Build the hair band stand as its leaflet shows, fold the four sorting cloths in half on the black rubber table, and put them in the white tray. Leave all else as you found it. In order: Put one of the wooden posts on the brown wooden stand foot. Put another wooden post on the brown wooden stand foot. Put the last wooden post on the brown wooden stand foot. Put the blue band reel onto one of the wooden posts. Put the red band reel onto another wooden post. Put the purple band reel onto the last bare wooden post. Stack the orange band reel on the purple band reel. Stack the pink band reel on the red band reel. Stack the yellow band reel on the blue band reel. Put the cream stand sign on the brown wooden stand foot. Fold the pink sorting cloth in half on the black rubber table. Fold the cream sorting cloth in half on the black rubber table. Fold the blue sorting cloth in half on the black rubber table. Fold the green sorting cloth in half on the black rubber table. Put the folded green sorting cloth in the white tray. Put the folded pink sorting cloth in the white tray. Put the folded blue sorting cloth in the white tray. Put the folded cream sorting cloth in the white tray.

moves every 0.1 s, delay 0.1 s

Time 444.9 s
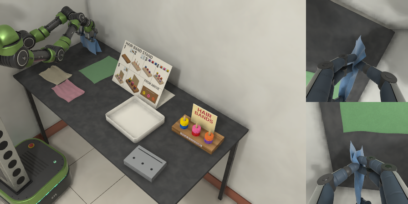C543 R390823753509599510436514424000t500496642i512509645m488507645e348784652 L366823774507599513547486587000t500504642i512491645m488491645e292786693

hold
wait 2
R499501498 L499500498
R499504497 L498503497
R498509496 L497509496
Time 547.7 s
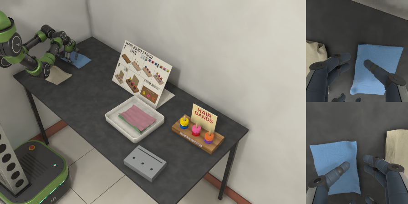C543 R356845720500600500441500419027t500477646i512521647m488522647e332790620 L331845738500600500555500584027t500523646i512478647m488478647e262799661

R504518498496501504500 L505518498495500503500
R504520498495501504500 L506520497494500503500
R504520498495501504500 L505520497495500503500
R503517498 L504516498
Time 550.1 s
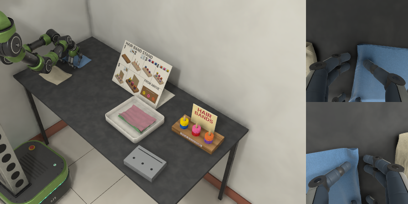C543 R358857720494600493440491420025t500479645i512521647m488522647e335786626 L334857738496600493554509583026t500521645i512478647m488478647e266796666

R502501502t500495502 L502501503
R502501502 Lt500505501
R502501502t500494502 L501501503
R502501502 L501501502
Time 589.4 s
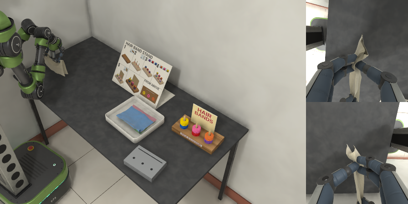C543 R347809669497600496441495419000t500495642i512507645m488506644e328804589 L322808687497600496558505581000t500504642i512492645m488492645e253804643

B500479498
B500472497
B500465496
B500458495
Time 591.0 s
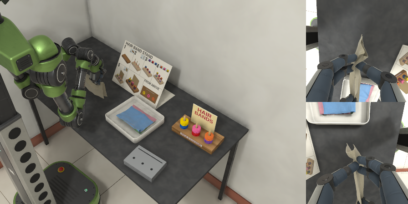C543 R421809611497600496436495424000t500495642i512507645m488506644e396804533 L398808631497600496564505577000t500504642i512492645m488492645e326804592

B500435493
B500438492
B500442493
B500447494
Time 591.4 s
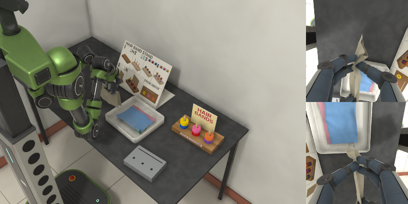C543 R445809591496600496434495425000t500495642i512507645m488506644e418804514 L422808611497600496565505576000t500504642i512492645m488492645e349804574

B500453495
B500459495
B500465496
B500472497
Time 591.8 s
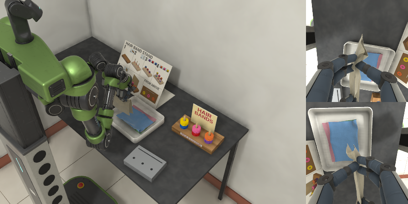C543 R462809576496600496433495426000t500495642i512507645m488506644e434804499 L439808596497600496567505575000t500504642i512492645m488492645e366804560

B500479498
B500487498
hold
hold
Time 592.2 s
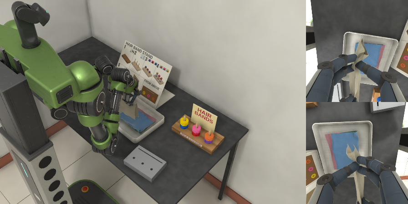C543 R470809569496600496432495427000t500495642i512507645m488506644e441804492 L447808589497600496567505574000t500504642i512492645m488492645e373804554

hold
hold
hold
hold
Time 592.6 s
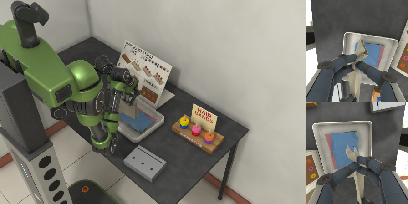C543 R469809569497600496432495427000t500495642i512507645m488506644e441804492 L447808590497600496567505574000t500504642i512492645m488492645e373804554

hold
hold
R500502498 L500502498
R502505495 L502505495
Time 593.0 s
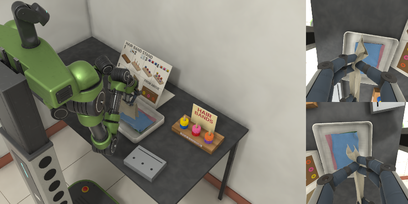C543 R469809569496600496432495427000t500495642i512507645m488506644e441804492 L447808590497600496567505574000t500504642i512492645m488492645e373804554

R506511490 L506511490
R510516486500500501500 L510516486500500501500
R513520483 L512520483
R514522482499500501500 L513523482499501501500
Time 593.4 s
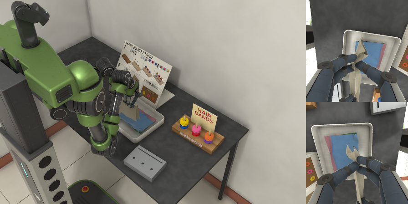C543 R471811567496600496432495427000t500495642i512507645m488506644e441805489 L449811588497600496567505574000t500504642i512492645m488492645e372804553

R513523483 L512523484499501501500
R511523487 L511523487
R510522493499500501500 L510522493499500501500
R509520500498500501500 L508520499499500501500
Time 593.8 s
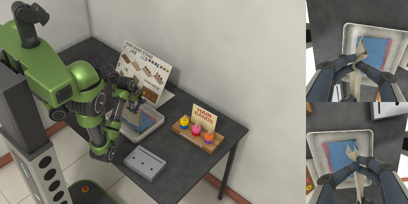C543 R475819562495600495432493427000t500495642i512507645m488506644e439806483 L453818583495600495568507573000t500504642i512492645m488492645e372805551

R510517507498500502500 L510518506498500502500
R512514512497500502500 L511514512497500502500
R514511516497500503500 L514511516497500502500
R515509518497500503500 L515509519497500503500
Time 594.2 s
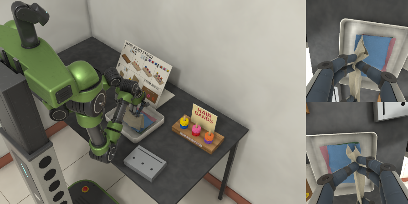C543 R478825563493600493433490427000t500495642i512507645m488506644e440806483 L456824583493600493567510573000t500504642i512492645m488492645e373804552

R516508519497500503500 L516509519496500503500
R516509518496500503500 L516509519496500503500
R516510518496500504500 L515510518496500504500
R515512517495500504500 L515512518495500504500
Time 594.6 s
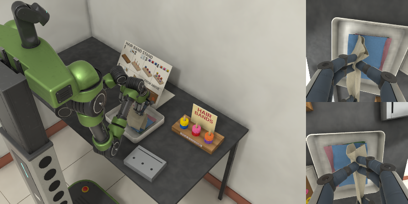C543 R483828569490599489433485427000t500495642i512507645m488506644e444804490 L461828589490599489567515573000t500504642i512492645m488492645e380802556

R515513517495500504500 L515513518495500504500
R514514516495500504500 L514514517495500504500
R514515516495500504500 L513514516495500504500
R513515515496500504500 L512515515496500504500
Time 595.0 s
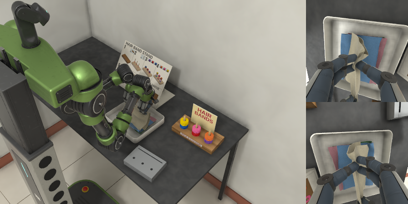C543 R488832574485597483434478428000t500495642i512507645m488506644e448802498 L466832595485597484566522572000t500504642i512492645m488492645e387799560

R512516514497500504500 L512516514496500503500
R511517512497500503500 L511518513497500503500
R510518511498500502500 L510518512
R509519511498500502500 L509518511498500502500
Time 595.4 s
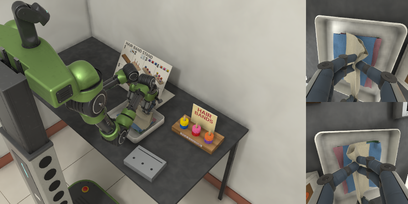C543 R492837579481596479435471429000t500495642i512507645m488506644e452799504 L470837599480596479565529570000t500504642i512492645m488492645e392796564

R509519511 L508518510
R508519510498500501500 L508518510498500501500
R509518510498500501500 L508519510498500501500
R508518509498500502500 L508518510498500502500
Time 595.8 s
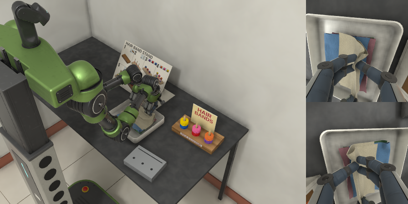C543 R495843582479595477436469430000t500495642i512507645m488506644e455797508 L473843603478595477564532570000t500504642i512492645m488492645e396794566

R507514508 L507515509
R505511506 L505510506
R503506503500500500500 L503505503
L500502501
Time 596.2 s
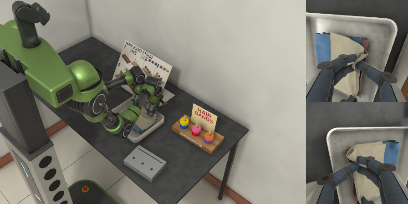C543 R498848585477594475437466431000t500495642i512507645m488506644e457795511 L475848606476594475564534569000t500504642i512492645m488492645e400791569

hold
hold
hold
R499500500499500500500 L500501500499499500500
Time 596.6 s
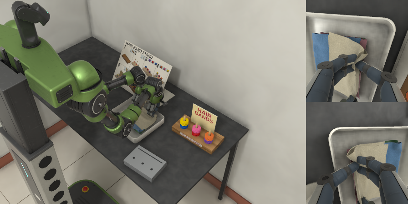C543 R498849586477594475437466431000t500495642i512507645m488506644e458795512 L476849606477594475564534569000t500504642i512492645m488492645e400791569

R500501501499500501500 L500502501499499501500
R500502502498500501500 L500502502498499501500
R500502503 L500502503498500501500m500509496
R500500502t500507497i500493497m500494498 L500500503499500500500t500492497i500508497m500508497
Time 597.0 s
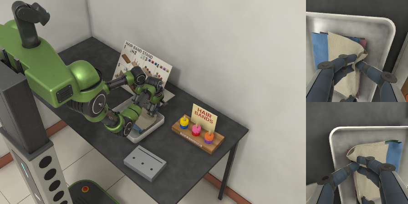C543 R498850586476593474437464431000t500495642i512507645m488506644e458794513 L476850607476593474563536569000t500504642i512492645m488492645e401790570

R500497502501500499500t500497501i500501500m500501501 L500498502501500499500t500493497m500507497
R500495501503500498500t500491503i500506501m500506502 L499495501503500498500t500497499i500505499m500504499
R500493500504500497500t500488504i500508502m500509502 L499493500504500497500t500506502i500498501m500498501
R500492500504500496500t500489503i500508502m500509502 L499492500504500497500t500512503i500493501m500493501
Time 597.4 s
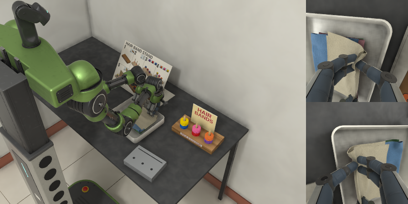C543 R499849587477594475437466431002t500491644i512510645m488509645e458794513 L476849608477594475563534569000t500505642i512492645m488491645e401790570

R499492500504500496500i500506501 L500492500504500496500t500512503i500492501m500493501
R499493500503500496500t500496500i500505500m500505500 L500493500503500496500t500511502i500491501m500492501
R499493500503500497500t500497500i500504500m500504500 L500493500503500496500t500506501
R500492500504500497500t500496500i500504500m500504500 L500492500504500497500t500505500i500495500m500495500
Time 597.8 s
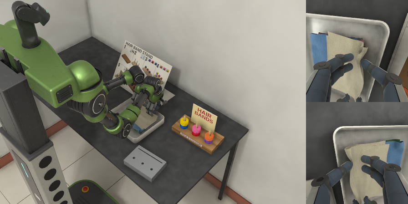C543 R499847587481596479435471430018t500482646i512517647m488517647e457795511 L476847608481596478565529571017t500518645i512484646m488484646e399792569

R499491500504500497500i500504500m500504500 L500491500504500497500t500504500i500496500m500495500
R499490499504500496500t500496500i500504500m500504500 L499490499504500496500t500504500i500496500m500495500
R498489498505500495500 L497489498505500496500t500504500i500496500m500496500
R496486496506500494500t500497500i500503500m500503500 L496486496506500494500i500496500m500497500
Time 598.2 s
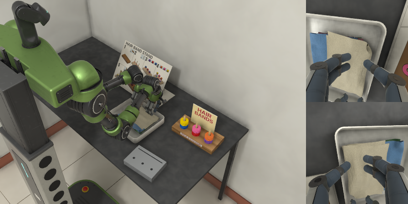C543 R499845587484597483434476428027t500477646i512522647m488521647e455796509 L477845608484597482566524572027t500523645i512479647m488478646e397793567

R494483494507500494500t500497500i500503500m500504500 L494483494507500494500t500504500i500496500m500496500
R491481491507500494500t500497500i500503500 L492482491507500493500
R489481488507500494500t500497500i500503500m500503500 L489481488507500494500t500504500i500496500m500496500
R486483483506500494500t500497500i500503500m500503500 L486483484506500495500
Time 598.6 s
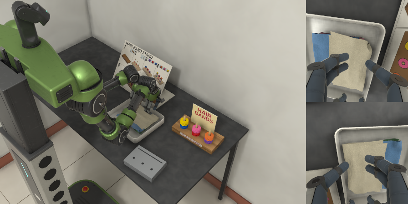C543 R497840586491599490433486427034t500474646i512525647m488525647e452799504 L475840606491599490567514573035t500527645i512475647m488475646e392797564

R483485480505500495500t500497500i500504500m500503500 L483485480505500495500t500503500i500496500m500496500
R480486477504500496500t500497500m500503500 L480486478505500496500
R480487477504500496500t500497500i500503500m500503500 L480486477504500496500t500503500i500497500m500497500
R482489480503500497500i500502500 L482488479504500497500t500502500
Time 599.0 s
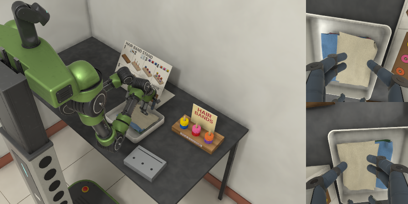C543 R492835580496600496432494427041t500470646i512529647m488528647e447803496 L470835601496600496567506574042t500530645i512471647m488471646e384800559

R486491484503500498500 L485491484
R491494490 L490494489
hold
hold
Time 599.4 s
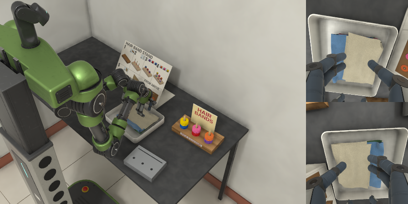C543 R488832575499600499432498426044t500469646i512530647m488530647e443805489 L466832596498600498567502574045t500531645i512470647m488470646e378803555

hold
L499499499500500499500
hold
hold
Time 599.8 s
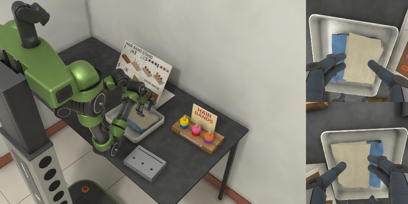C543 R488832575499600499432498426044t500469646i512530647m488530647e443805489 L466832596499600498567502574045t500531645i512470647m488470646e378803555

R498497498t500498500i500502500m500502500 L498498499t500501500i500499500m500499500
R497495498500500499500t500496500i500504500m500504500 L497496499t500504500i500496500m500496500
R494491496t500495500i500505500m500505500 L494491498t500505500i500495500m500495500
R492487494t500497500i500503500m500503500 L491487497i500496500m500496500
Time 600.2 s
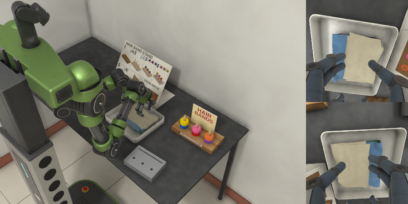C543 R488832575499600499432498426048t500467646i512532647m488532647e443805489 L465832595499600498567502574048t500533645i512468647m488468646e377803555

R490484493t500494500i500506500m500506500 L488484495501500500500t500506500i500494500m500494500
R490482492t500497500i500504500m500504500 L487482495t500504500i500496500m500496500
R490482492t500493500i500508500m500508500 L487482495t500507500i500493500m500493500
R490482493t500497500i500503500m500503500 L487482495t500504500i500496500m500496500
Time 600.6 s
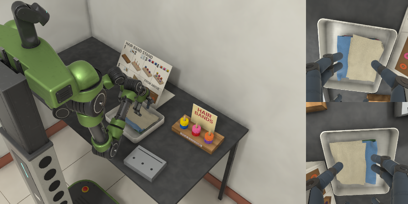C543 R485827573499600499432499426059t500462646i512537647m488537647e442805488 L462827594499600499567501574059t500539645i512462647m488462646e376804554

R490482493t500492500i500508500m500508500 L487482495t500507500i500492500m500492500
R489482493t500496500i500504500m500504500 L487482495t500503500i500496500m500496500
R489481493501500499500t500491500i500509500m500509500 L487482495t500508500i500492500m500492500
R489481492t500496500i500504500m500504500 L487482495t500504500i500496500m500496500
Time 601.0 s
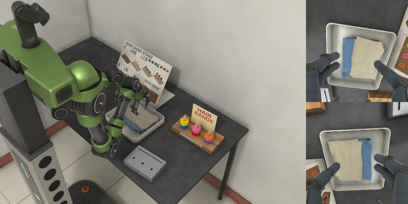C543 R482821571499600499432499426072t500455646i512544647m488544647e442805487 L458821593499600499567501574072t500545645i512456647m488456647e374804554

R490482492t500492500i500508500m500508500 L487482495501500500500t500509500i500492500m500492500
R490482492t500496500i500505500m500504500 L487482495t500504500i500496500m500496500
R490482492t500492500i500509500m500509500 L487482495t500508500i500492500m500492500
R490482493t500495500i500505500m500505500 L488482495t500504500i500496500m500496500
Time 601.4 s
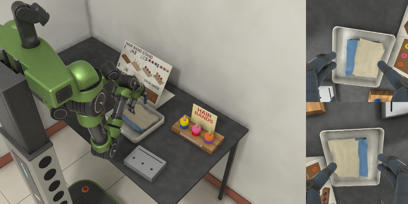C543 R479816568500600500432500426086t500448646i512551647m488551647e441805487 L454816592500600500567500574086t500553646i512449647m488449647e373804553

R491485494t500494499i500506499m500506499 L489485496t500506500i500494500m500494500
R493489495 L492489497500500499500
Ri500502500 L495493498
Rt500499500m500501500
